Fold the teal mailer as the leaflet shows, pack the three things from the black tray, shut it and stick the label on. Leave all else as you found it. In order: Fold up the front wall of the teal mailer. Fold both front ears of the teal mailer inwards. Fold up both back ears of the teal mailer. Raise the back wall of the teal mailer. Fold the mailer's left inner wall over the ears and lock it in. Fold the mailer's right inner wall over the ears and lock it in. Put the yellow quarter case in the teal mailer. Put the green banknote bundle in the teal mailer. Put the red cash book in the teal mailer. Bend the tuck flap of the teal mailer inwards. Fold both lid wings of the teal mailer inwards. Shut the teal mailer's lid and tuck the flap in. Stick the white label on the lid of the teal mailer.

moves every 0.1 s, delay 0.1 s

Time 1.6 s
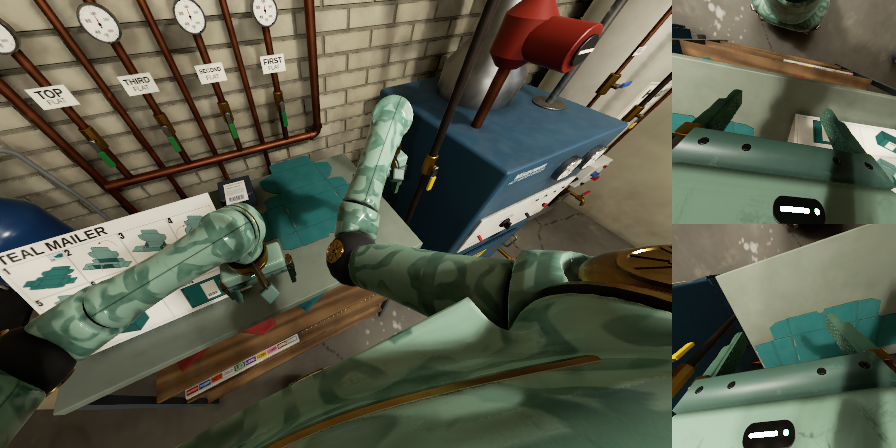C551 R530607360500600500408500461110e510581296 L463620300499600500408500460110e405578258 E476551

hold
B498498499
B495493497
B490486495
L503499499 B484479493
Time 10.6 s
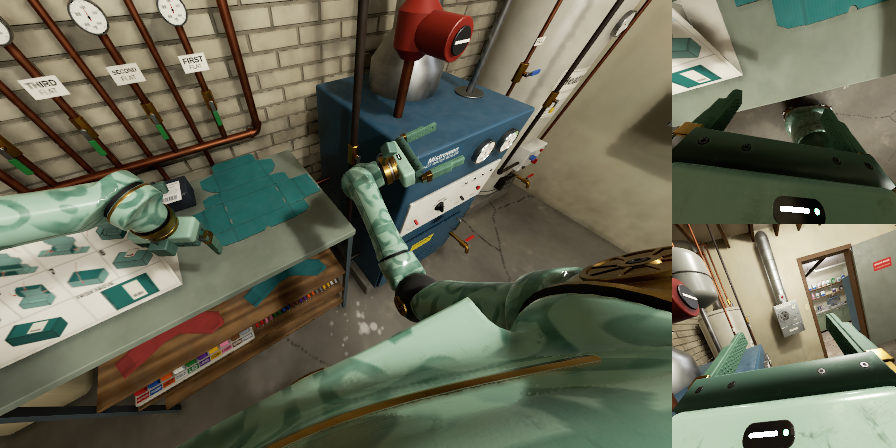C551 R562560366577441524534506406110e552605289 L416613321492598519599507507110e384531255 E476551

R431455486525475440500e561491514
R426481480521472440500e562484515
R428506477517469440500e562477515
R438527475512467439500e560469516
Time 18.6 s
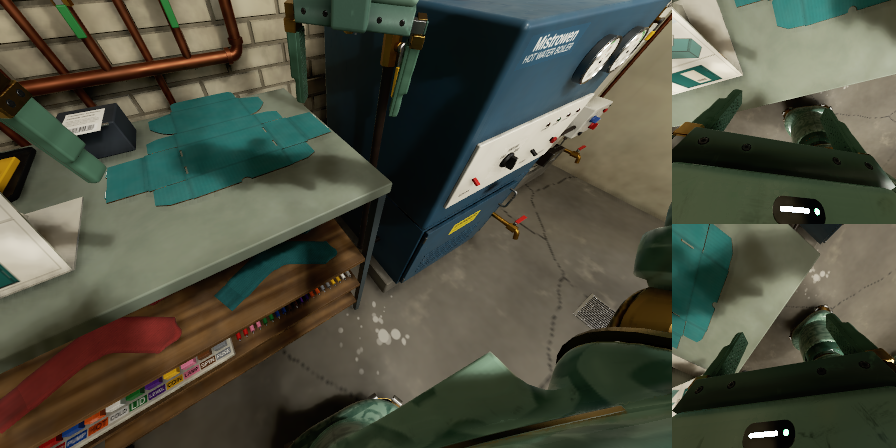C551 R507529324496600508598505480110e579491310 L429529290492598519599507507110e389490225 E476551

Re497508501 Le501509502
Re498507501 L500501500e501508502
R500501499e498507501 Le500507502
Re498506501 Le500506502
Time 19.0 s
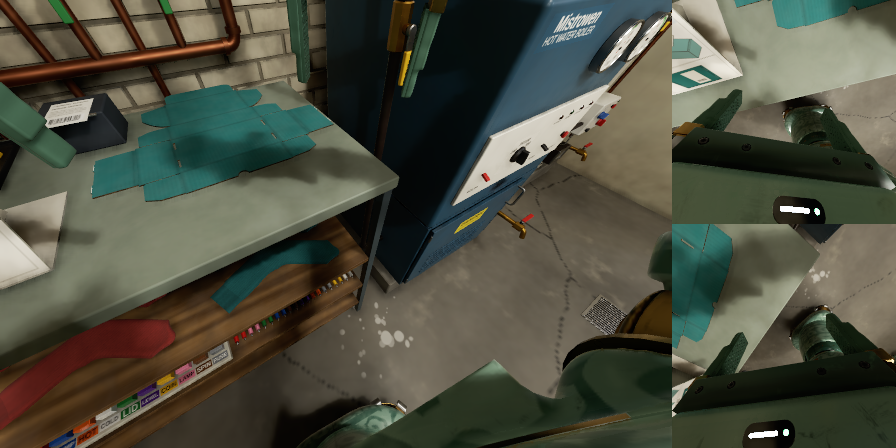C551 R508523321496600508598505480110e579487307 L431523287492598519599507507110e391487222 E476551

Re498505501 Le501506502
hold
Re498504501 Le500504502
R501500499e498505501 Le500505502
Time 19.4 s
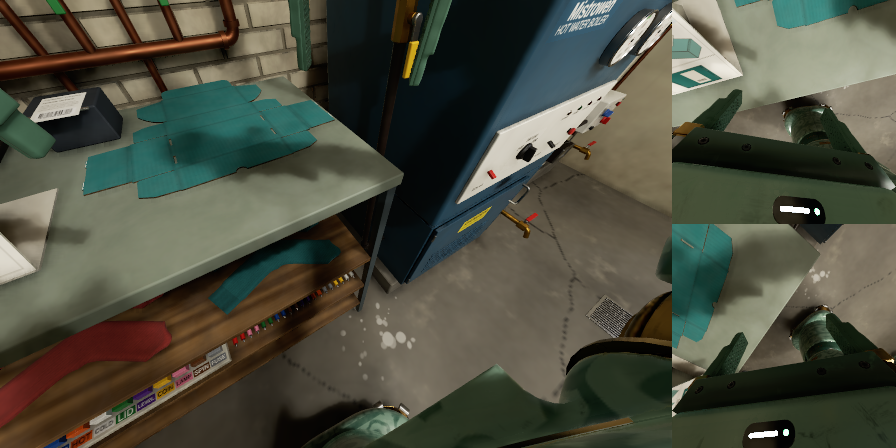C551 R509520319496600508598505480110e580486306 L431520285492598519599507507110e392485221 E476551

Re498504501
R500501501 L500501500
hold
hold
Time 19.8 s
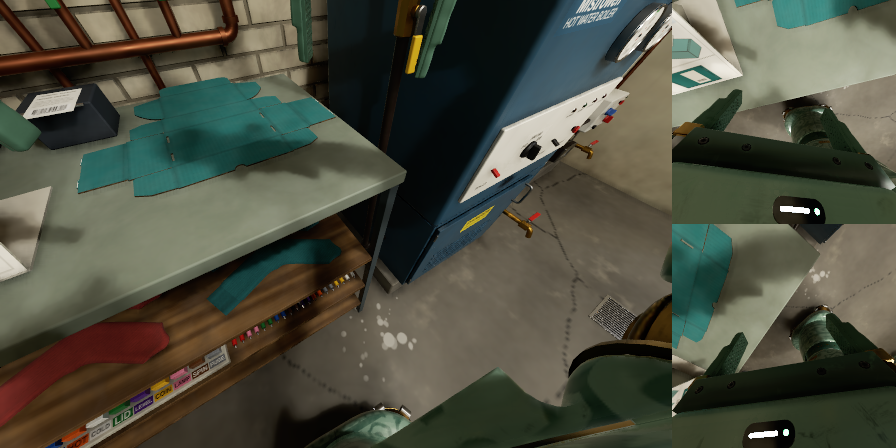C551 R510518318496600508598505480110e580485305 L432518284492598519599507507110e392485220 E476551

L500500500
R500500500
hold
hold
E504497
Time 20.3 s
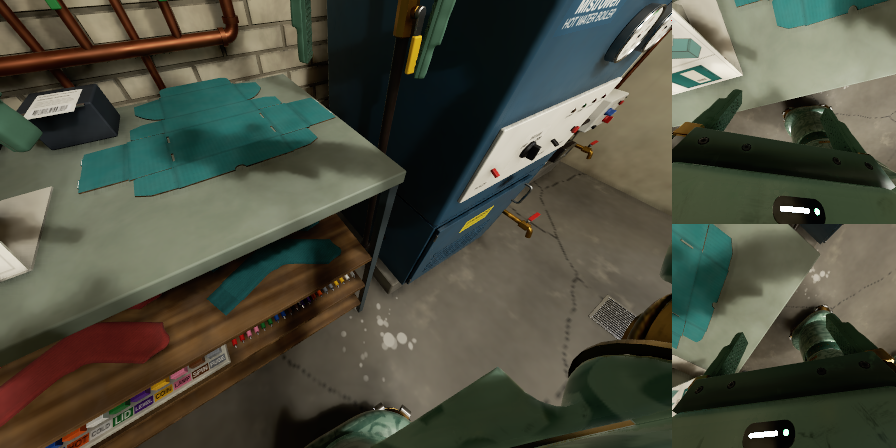C551 R510518318496600507598505480110e580485305 L432518284492598519599507507110e392485220 E476551

E524481
E554456
E582433
E595422
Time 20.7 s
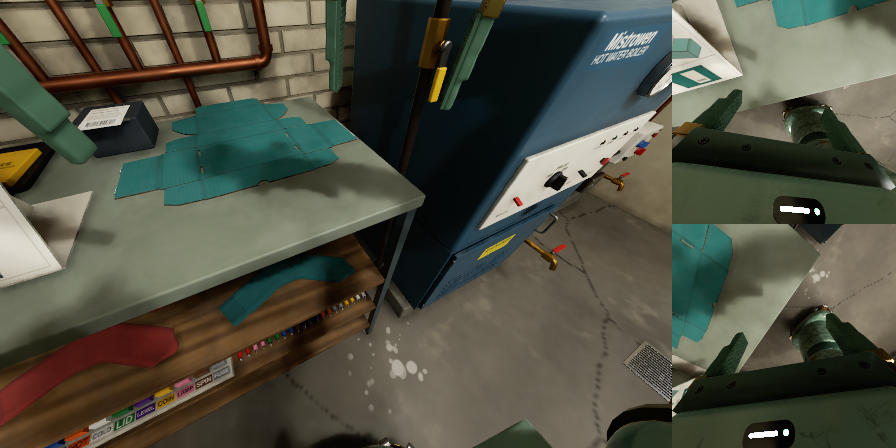C543 R526521313497600508593505463110e592489287 L443521294495598520599507489110e392488238 E487543

E587429
E560451
R500500499500500499500
hold
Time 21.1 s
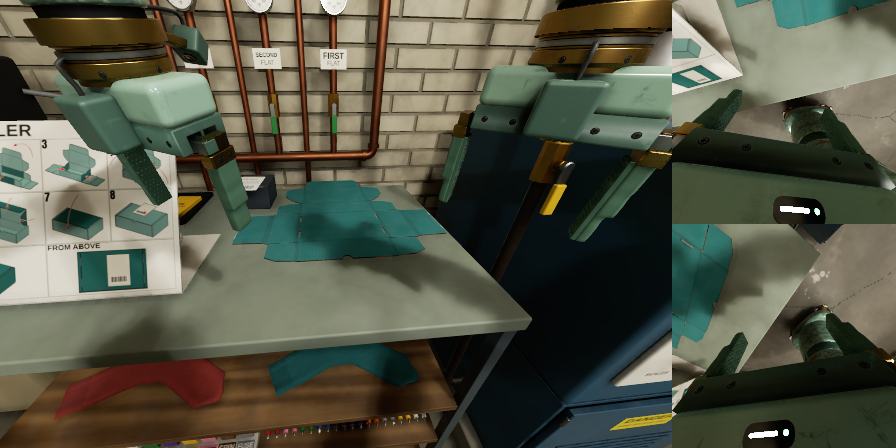C529 R549527300500600508578505438110e606494256 L465527305501598521592507461110e400494267 E503529

hold
hold
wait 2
R485516503499513501460e495514519 L508510520504497499470e507512516
R470533507498526502460e486523534 L517521541507493498500
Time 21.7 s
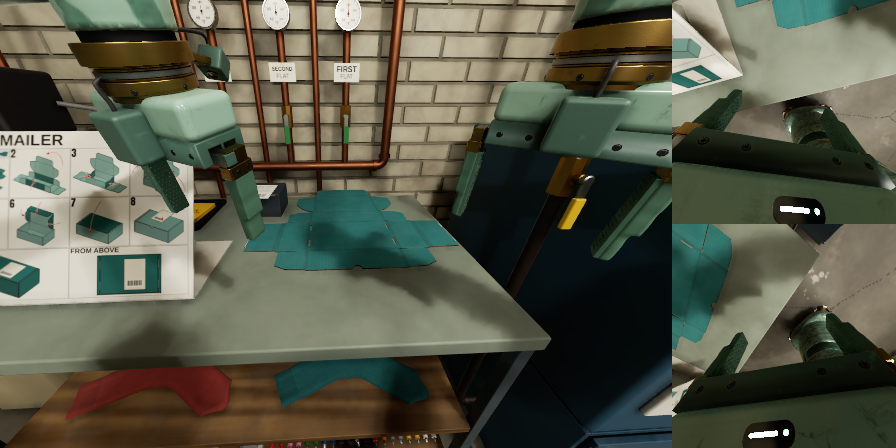C528 R551528299501600508575505434110e605497257 L467528307502598522591507459110e402496272 E505528

R464543511497532502460 L521527552508491497500
R465540509498532502460 L521525551509492497500
R465537506498532502460 L520522547509492496500
R464540508498532503460 L520524549509492496500
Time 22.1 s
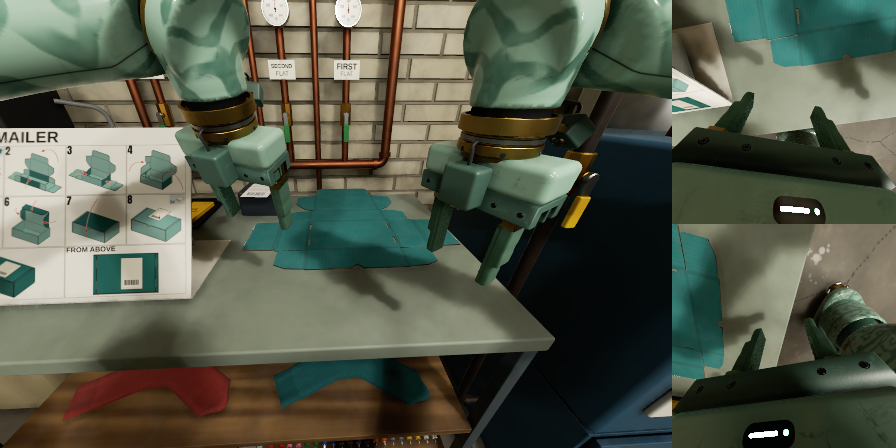C528 R536545302502600504537503407030e596506270 L476538328502594533595508471080e411502282 E505528

R464541510497532503500 L520525551510492497500
R467538508497530502500 L521525550510491497500
R479523504499519501500 L521524549510491497500
L521524550510492497500
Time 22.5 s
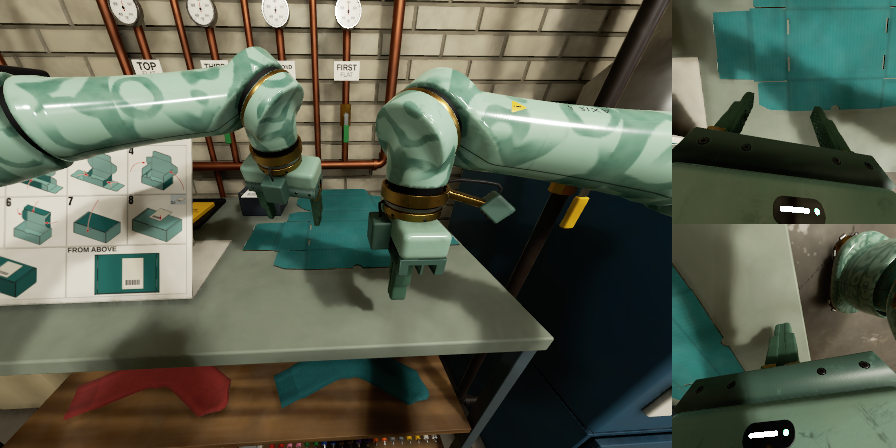C528 R521561306501600499493499400000e587516280 L485549349502589545599506485080e423510291 E505528

L521524550510492496500
L521524549510492496500e536520513
R500500500 L520524550510492497500e541523511
L519522546509492497500
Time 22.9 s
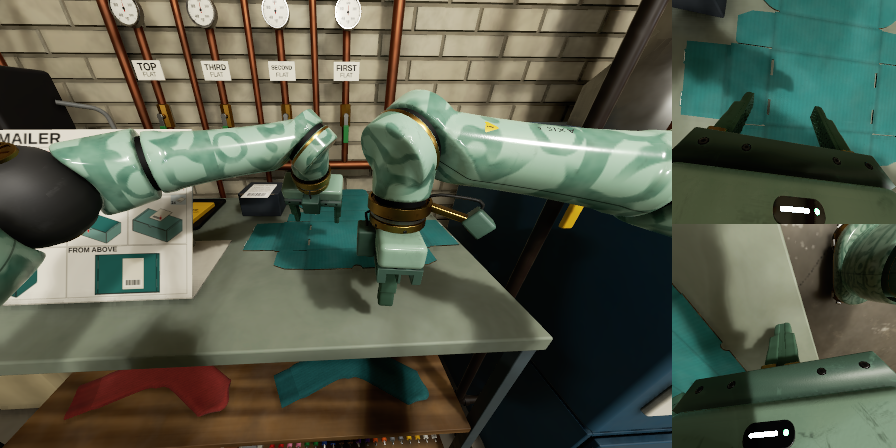C528 R521562306500600500491500400000e587516280 L494560371500583556600502497080e439520297 E505528

L512514528506495498500
hold
hold
hold
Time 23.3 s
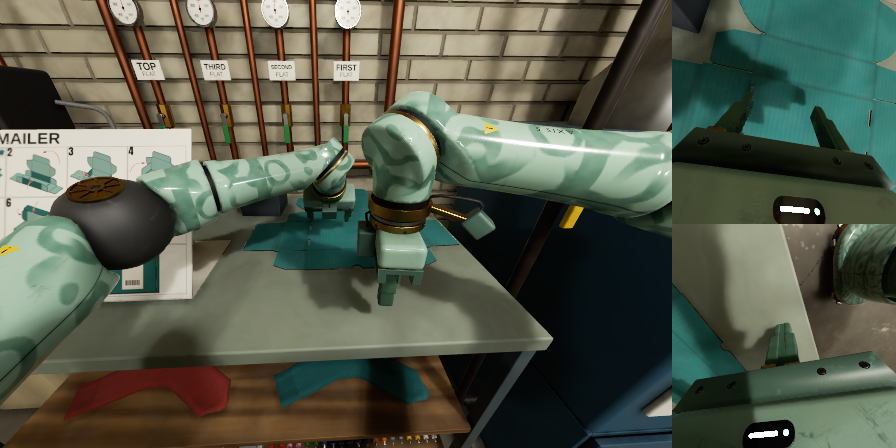C528 R521562306500600500491500400000e587516280 L498565381498579561600500503080e446525298 E505528

R500502500 L499507501
R501503499 L497514502500499500500
R501504499 L497519501
R501504499 L499519498
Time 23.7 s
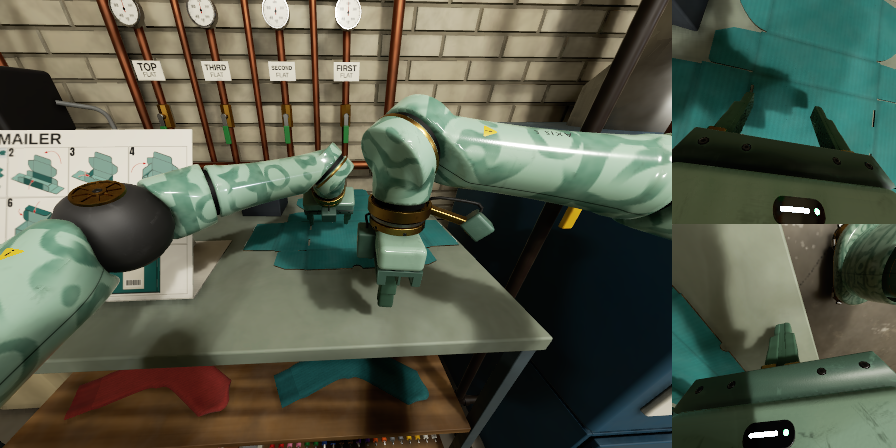C528 R521563306500600500491500400000e587517280 L497569382497579561600500504080e446527299 E505528

R501503499 L500512489496501500500
R501503499 L500507479490503500500
R501505499 L501508475487504500500
R501505499 L501508474487504500500
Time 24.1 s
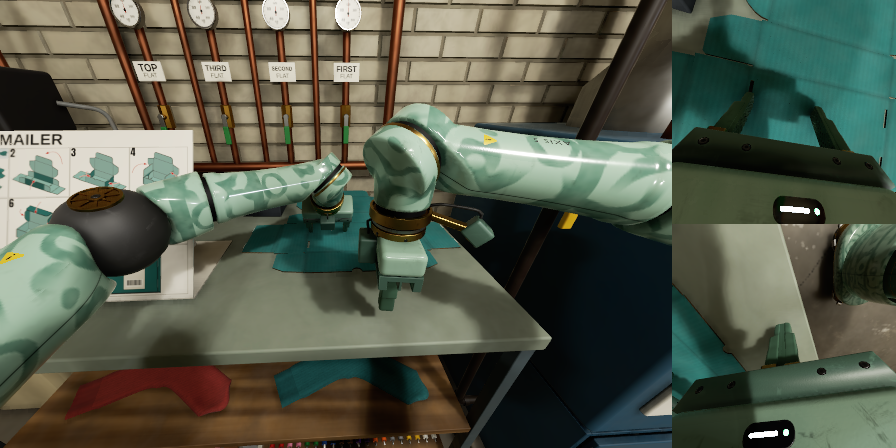C528 R521565306500600500491500400000e588518280 L497571377499583556600500501080e443527299 E505528

R501504499 L501508472486504500500
R501503500 L501508472486504500500
R502503500 L501508472486503500500
R502504500 L501507472486503501500
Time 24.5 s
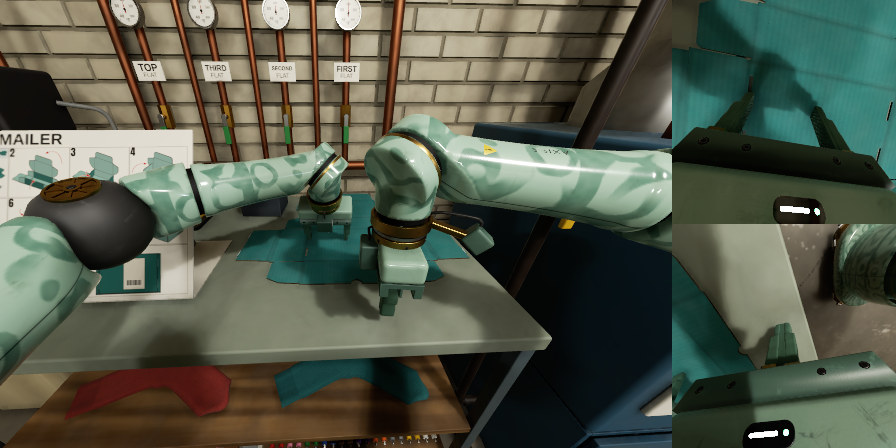C528 R522567306500600500491500400000e588519281 L497572368501590544600500497080e440525298 E505528

R501504499 L502507472486503501500
R500503499500499500500 L502507474487504501500
R500501499 L501507482
L501506492496501500500
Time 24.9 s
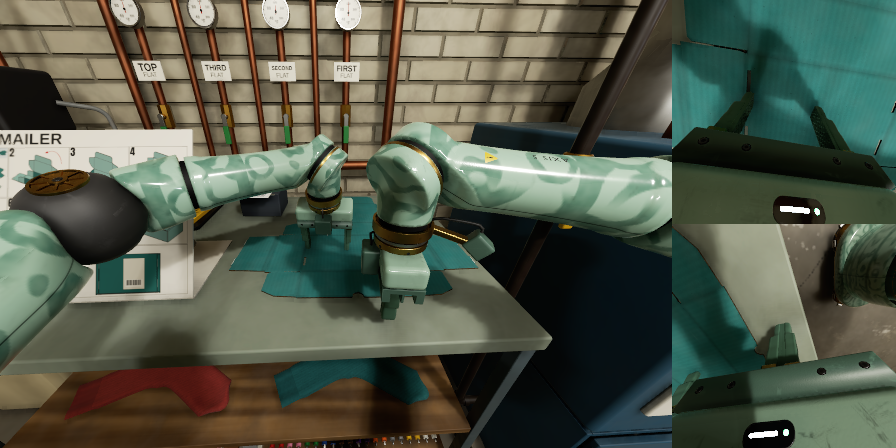C528 R522569306500600500491500400000e589520281 L497572357502596527600500492080e439523298 E505528

hold
hold
R506507516500495500500 L500499502498495500500
R511514529500491500500 L499493506499491500500
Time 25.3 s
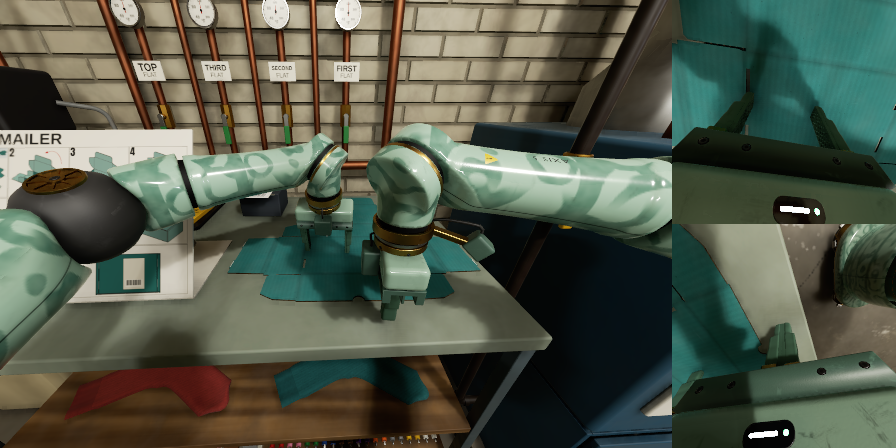C528 R523569306500600500493500400000e589521281 L497572357502597525600500492080e441523298 E505528

R509518522500493500500 L500493510500493500500
R503516506 L500498508
R500510500 L500506504
L500512503
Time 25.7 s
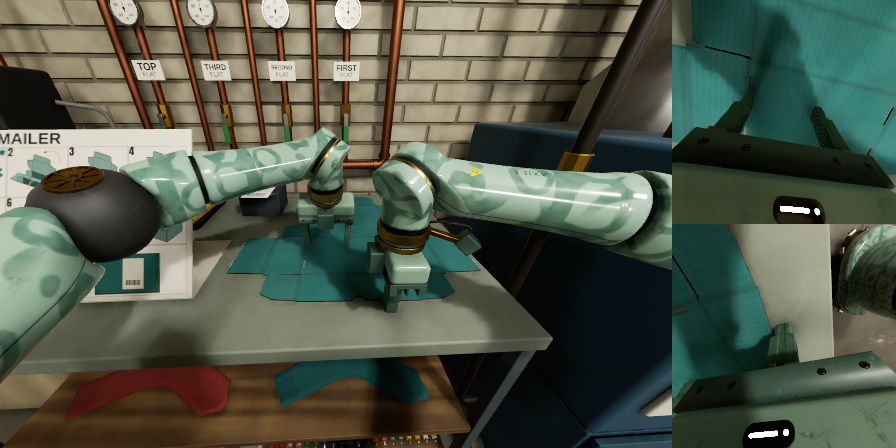C528 R526575314500600500501500400000e590523282 L497571360500597524600500501080e444523298 E505528

L500510501
L500507501
hold
hold
R500506509 L500509501
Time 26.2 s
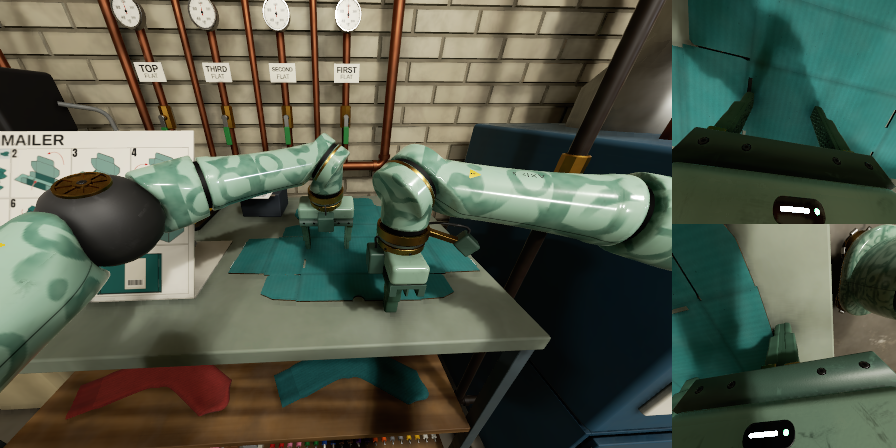C528 R526575314500600500501500400000e590523282 L497573361500597525600500501080e444524299 E505528

R500503516 L500510500
R500502516 L501511500
R500502511 L501511500
R499498508
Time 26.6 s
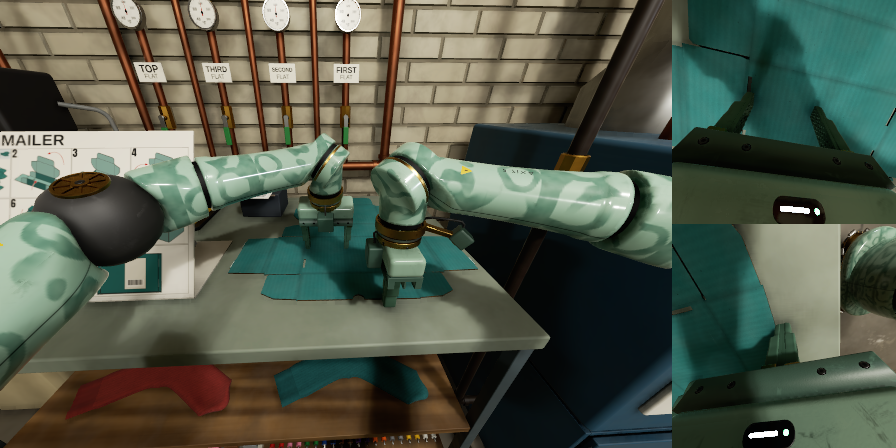C528 R526575317500600498501498400000e588523283 L497572361500597526600500501080e444524299 E505528

R499494508
R499490506
R499488505
R499486506
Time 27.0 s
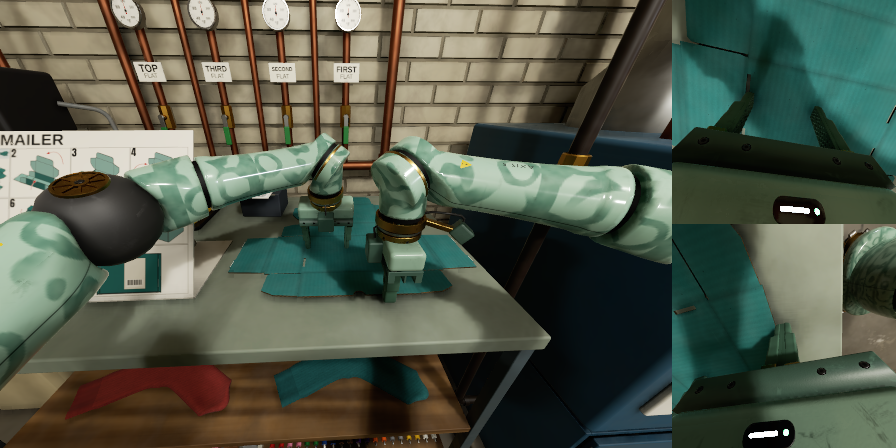C528 R526572318501600498501498400000e587521282 L497572361500597526600500501080e444524298 E505528

R498483508502500501500
R498481511502500504500
R498480515501500507500
R499483521501500510500
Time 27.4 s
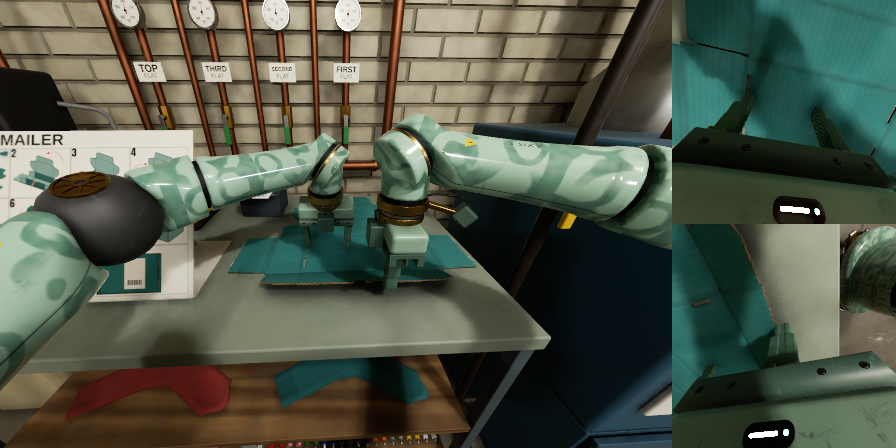C528 R526565321497600499501499400000e586518281 L497572361500597526600500501080e444524298 E505528

R499486526501500513500
R499495531501500514500
R500504532501500514500
R500511529501501513500
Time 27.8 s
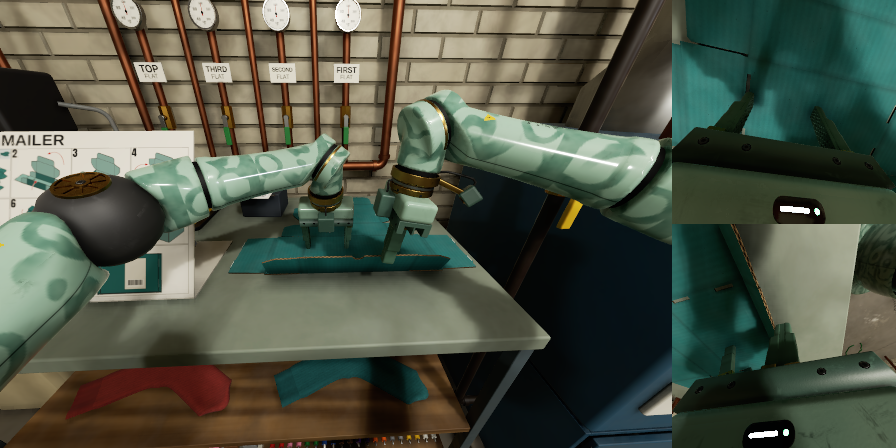C528 R525560331479598499502499400000e587522283 L497573361500597526600500501080e444524299 E505528

R500511523501501511500
R500511518501501507500
R500512516
R500514514
